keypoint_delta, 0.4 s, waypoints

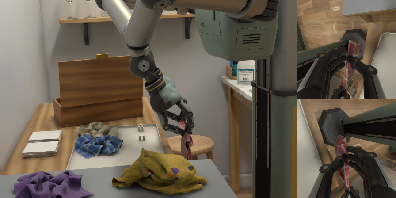R 84 404 1534, 49 87 2, 87 -49 4, 0, tips 0 -6 147, 23 10 147, 0 11 147, -23 10 147. L 90 402 1372, 50 86 2, -86 51 -4, 0, tips 0 11 145, 23 -10 147, 0 -7 145, -23 -10 147. Base. Camera 511, -1 22 98, 100 5 0

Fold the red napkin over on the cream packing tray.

R469507499485506498487509499t500505498i500500500m500493497r500500500 L469508499486507499487509499t500499500i500500500m500502499r500499500 B500500500
